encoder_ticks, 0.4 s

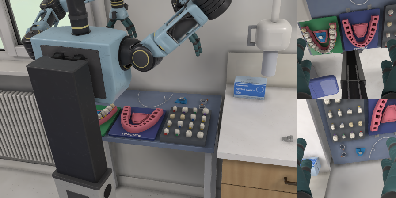R joints -8 129 21 123 -52 77 129, 374 -269 405, 0 0 -100, 0 100 0, 112, tips 19 -66 131, 19 66 131, -19 66 131, -19 -66 131. L joints 105 27 -82 97 -74 103 -17, 437 61 428, 0 0 -100, 0 -100 0, 112, tips 19 66 131, 19 -66 131, -19 -66 131, -19 66 131. Torso joints 854. Base. Camera -827 -669 913, 78 38 -50, 40 -92 -8
1958,3521,2285,3452,1461,2921,3516,112,19,-66,131,19,66,131,-19,66,131,-19,-66,131,3245,2351,1119,3146,1201,3222,1852,112,19,66,131,19,-66,131,-19,-66,131,-19,66,131,854,0,0,2048

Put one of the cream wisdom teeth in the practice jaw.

1975,3512,2278,3463,1458,2926,3520,112,19,-66,131,19,66,131,-19,66,131,-19,-66,131,3249,2352,1122,3157,1205,3223,1863,112,19,66,131,19,-66,131,-19,-66,131,-19,66,131,854,26,10,2048
